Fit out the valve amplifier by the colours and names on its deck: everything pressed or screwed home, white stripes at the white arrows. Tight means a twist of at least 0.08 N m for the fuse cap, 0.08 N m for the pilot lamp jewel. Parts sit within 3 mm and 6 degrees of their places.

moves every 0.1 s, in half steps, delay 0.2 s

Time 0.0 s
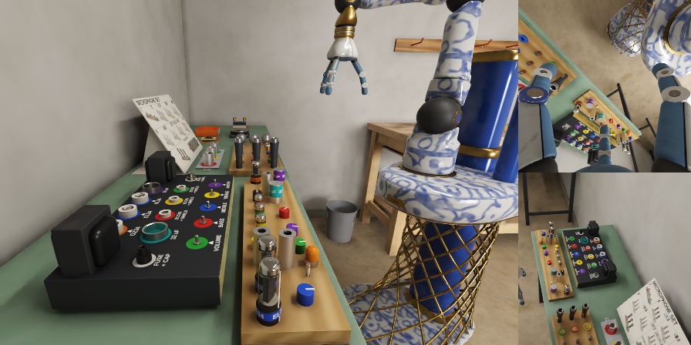C518 R565500474499600500540500408142t500418647i571541647m429541647e646435467

hold
R500504494500502500500t500506500i495497500m505497500
R499510483500504500500t500512500i490494500m510494500
R497522463500508500500t500511500i490494500m510494500
R495534444500514500500t500509499i491495499m509495499
R496544429500518500500t500506500i491495500m509495500
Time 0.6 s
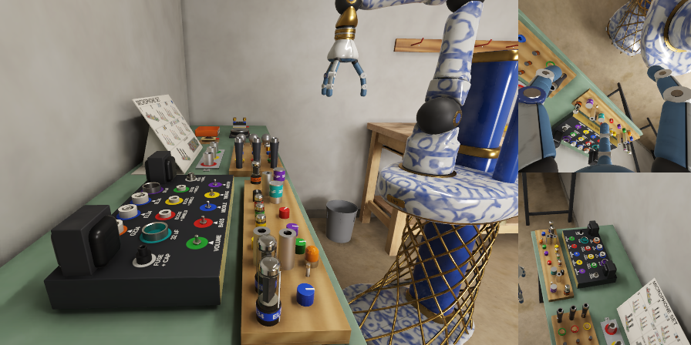C518 R564502472499600500538500407130t500427647i563536647m437536647e646435467

R496546421500520500500t500505500i490495500m510495500
R495548418500522500500t500506500i490494500m510494500
R493550418498522499500t500507500i490494500m510494500
R494548420498520499500t500508500i490494500m510494500
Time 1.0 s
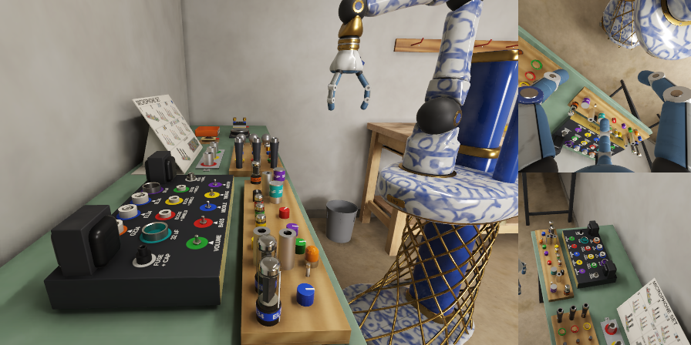C518 R563511456500600501524501403107t500436647i552530647m448530647e644435465

R495544425498518499500t500508500i490494500m510494500
R496534440497514501500t500508500i490494500m510494500
R498522461499510502500t500508500i490494500m510494500
R500512481t500508500i489494500m511494500
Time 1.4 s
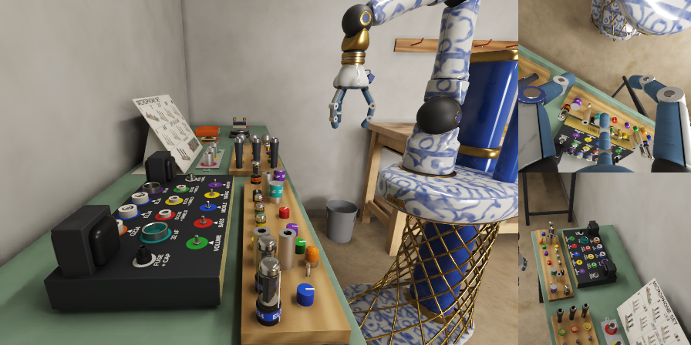C518 R562523438500600500509500400078t500447647i538522647m462522647e637434458

R500504494t500511500i495497500m505497500
Rt500512500i495497500m505497500
Rt500512500i497498500m503498500
Rt500502499i496498499m504498499
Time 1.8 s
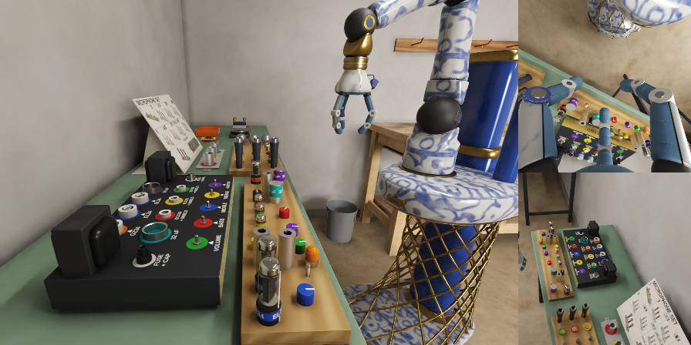C518 R562524435500600500507500400058t500457647i530517647m470517647e636434457

Rt500513496i481489493m519489493
Rt500504500i499500500m501500500
R500502500t500503501
Re495488496
